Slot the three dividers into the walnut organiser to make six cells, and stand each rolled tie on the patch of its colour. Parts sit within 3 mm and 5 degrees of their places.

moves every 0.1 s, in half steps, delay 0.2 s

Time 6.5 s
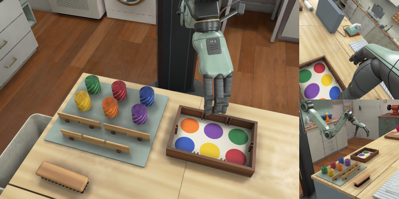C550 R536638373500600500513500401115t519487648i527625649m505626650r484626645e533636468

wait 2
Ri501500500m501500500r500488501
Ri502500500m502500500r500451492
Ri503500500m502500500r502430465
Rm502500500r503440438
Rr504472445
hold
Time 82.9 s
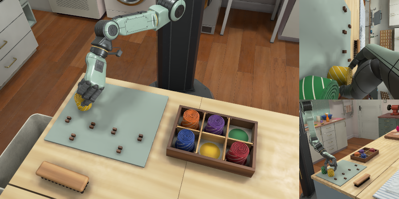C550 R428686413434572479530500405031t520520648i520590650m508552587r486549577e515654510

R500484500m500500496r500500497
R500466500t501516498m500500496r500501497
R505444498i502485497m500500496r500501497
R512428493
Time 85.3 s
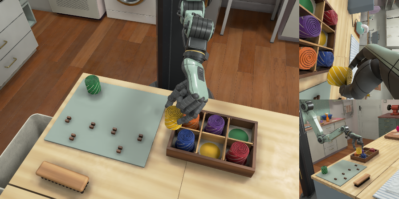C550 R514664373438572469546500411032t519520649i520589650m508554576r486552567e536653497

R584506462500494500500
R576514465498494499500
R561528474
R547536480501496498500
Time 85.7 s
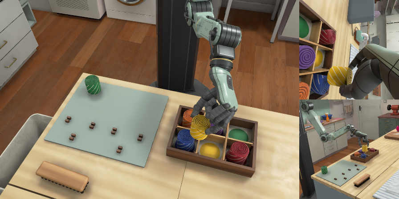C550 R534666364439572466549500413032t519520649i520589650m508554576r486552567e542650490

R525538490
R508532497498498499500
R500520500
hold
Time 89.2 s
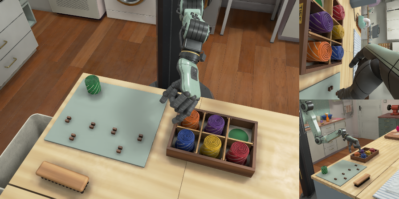C550 R506672386436573474537499407047t519511649i519602650m508552589r486549580e537656506

R415500557502514501500
R415500557502514501500
R415500557500512500500
R415500557500512500500
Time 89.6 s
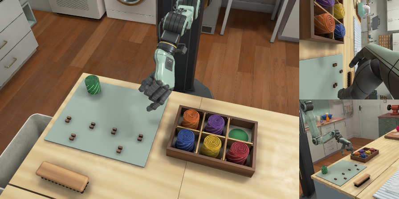C550 R486672399435573480528499404047t519511649i519602650m508552589r486549580e534658514

R415500557503512499500
R414500555503512499500
R414498555500512500500
R415500557500512500500
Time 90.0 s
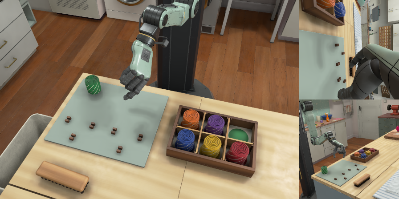C550 R467672412434574486520499402047t519511649i519602650m508552589r486549580e532658519

R418500556502512501500
R422502554502512501500
R426506549502510501500
R436510543502508501500
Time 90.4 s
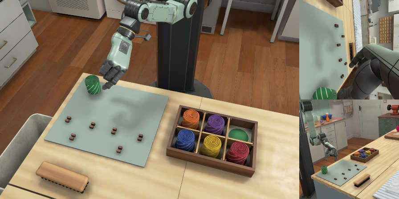C550 R448672425434574492511500401047t519511649i519602650m508552589r486549580e530658521

R454514531500508500500
R473516520
R489510508
R497504501
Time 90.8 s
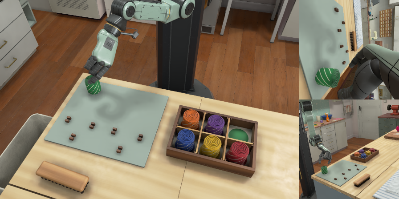C550 R436675433434575496505499400047t519511649i519602650m508552589r486549580e527658521

hold
hold
R500512500
R500526500t500501500i500498500
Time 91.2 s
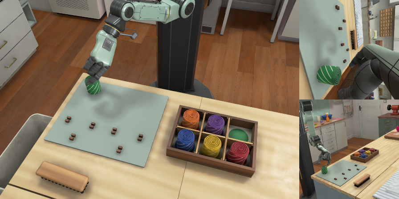C550 R435676434433574496505500400047t519511649i519602650m508552589r486549580e527658521

R500534500t500505500i500495500
R500536500i500495500
R500532500t500505500i500495500
R500526500t500504500i500495500
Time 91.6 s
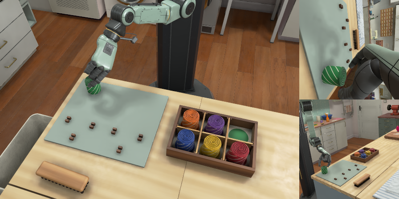C550 R435682434433574496505500400043t519513649i519598650m508552589r486549580e528658522

R500514500t500504500i500495500
Rt500504500i500495500
Rt500504500i500495500
Rt500504500i500495500
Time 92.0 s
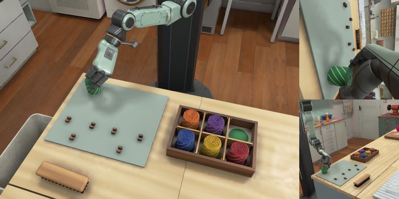C550 R434686434433574496505500400035t519518649i519593650m508552589r486549580e529658523

Rt501502500i501497500
Rt501508499i501492499m500500498r500500498
Rt501514498i502487498m500500496r500500496
Rt501515497i502485497
R500496500t501516497i502483497m500500496r500500496
R500482500m500500496r500500497
R500464500m500500496r500500497
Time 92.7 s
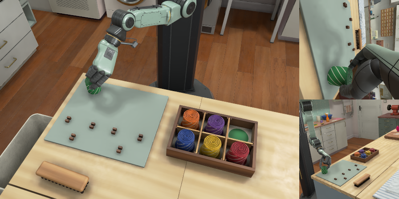C550 R434686434433574496505500400031t520521649i520590650m508552586r486549576e529658523

R505442498m500500496r500501497
R517424492500498500500
R539426483500494500500m500500496r500501497
R561440474500492500500
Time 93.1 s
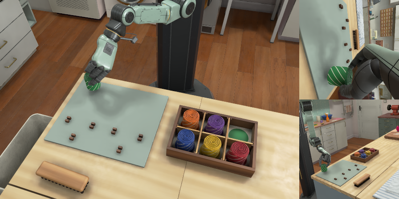C550 R435679434433574496505500400031t520521648i520589650m508553581r486549572e528658522

R580460467500490500500m500501497r500501497
R591480461500488500500
R598492458501486498500
R598498458501486498500m500501499r500501499
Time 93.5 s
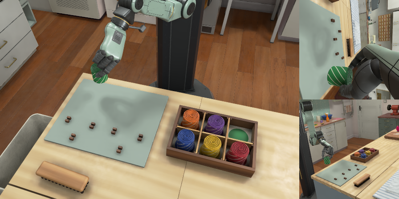C550 R448665428433574492511499401031t520521648i520589650m508553577r486550569e529658520

R598500458500486500500
R598500458500486500500
R598500458500486500500
R599500459499486497500
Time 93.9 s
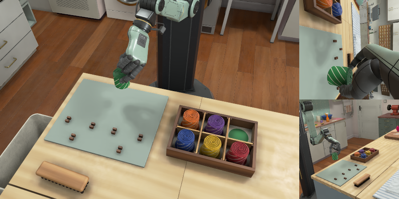C550 R470664418434574486521500402032t520521648i520589650m508554576r486551568e533659522

R599500459499484497500
R598500458500484500500
R595500459500486500500
R598500458499486497500
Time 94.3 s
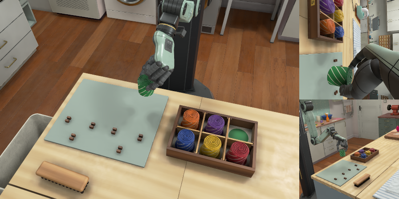C550 R492664409436574479532500405032t520521648i520589650m508554575r486552567e536659521

R598502458499486497500
R597500459498486499500
R598500458500486500500
R598500458501484498500
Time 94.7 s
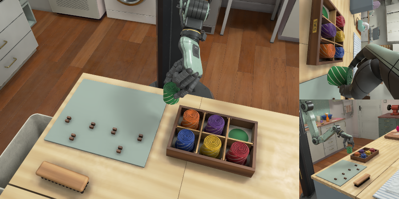C550 R514664399439574473541500409032t520521648i520589650m508554575r486552567e538658517

R598498458499484497500
R598500458499486497500
R597500459500486500500
R594502460500486500500
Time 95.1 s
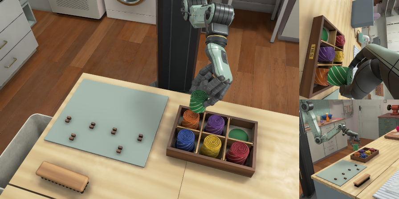C550 R536664389442574466551500414032t520521648i520589650m508554575r486552567e541657509

R590506461499486497500
R582514463499488497500
R568526473499490497500
R552536478498490499500
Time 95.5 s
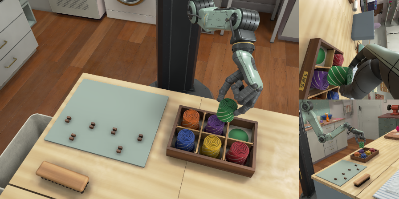C550 R557665380446574461559500419032t520521648i520589650m508554575r486552567e547654501

R528540487
R509536495
R500522500
R497506501
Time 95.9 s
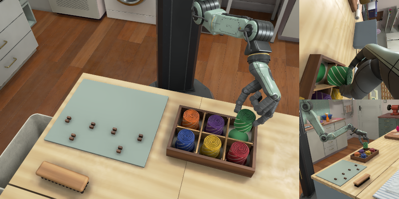C550 R570672375448574457564500423032t520521648i520589650m508554575r486552567e550653498

hold
hold
R498512499
R498528499
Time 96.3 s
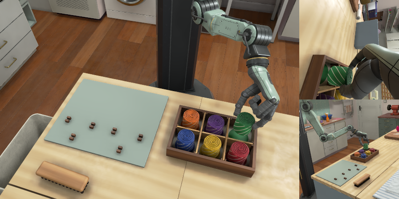C550 R570675375449574457564500423032t520521648i520589650m508554575r486552567e550653499

R498542499
R500548500
R500538500
R500524500t500512498i502488498
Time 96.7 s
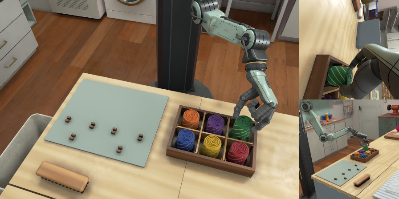C550 R569681375448574457564500423032t520521648i520589650m508554575r486552567e550653500

Rt500504500i501496500
Rt500499500i500501500
hold
Rt500499500i500501500
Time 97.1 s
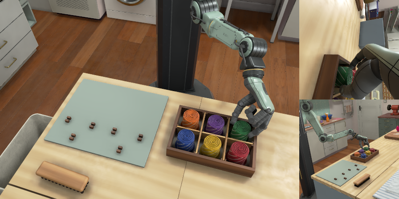C550 R569686375449574457564500423033t519520649i520590650m508554575r486552567e549654501

hold
Rt500498500i500502500
Rt501498500i500502500
Rt500498500
R500496500t500499500i500502500m500499506r500498505
R500482500t500496500i500505500m500499507r500497507
R501464503t500493500i500508500m500500507r500497508
R499440506t500493500i500508500m500500507r500499507
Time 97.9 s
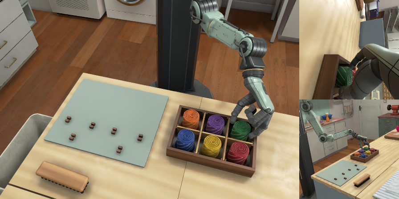C550 R569686375449574457564500423038t520517649i520594650m508554577r486551568e549654501

R498422513m500499506r500500505
R494416531m500499505
R489420550
R486428566r500500501
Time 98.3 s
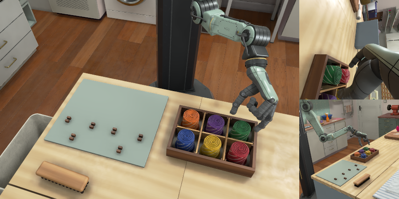C550 R569674376449574456564499423049t520510649i520602650m508553587r486548578e550653500

R486440571m500500501
R489458557
R494472537
R497488516
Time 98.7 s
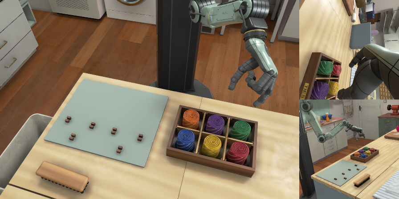C550 R566658389449574456564499424049t520509649i520603650m508552589r486548580e548655505

hold
hold
hold
hold
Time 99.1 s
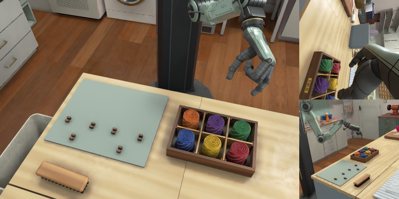C550 R565654394449574457564499423049t520509649i520603650m508552590r486548580e548656507

hold
hold
hold
hold
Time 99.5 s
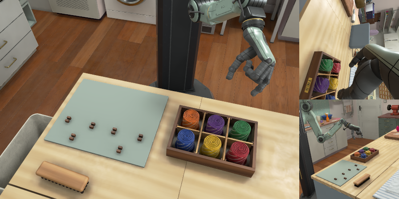C550 R565654394449574457564500423049t520509649i520603650m508552590r486548580e548656507

hold
hold
hold
hold
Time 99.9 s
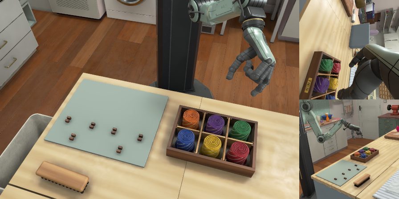C550 R565654394449574457564500423049t520509649i520603650m508552590r486548580e548656507

done
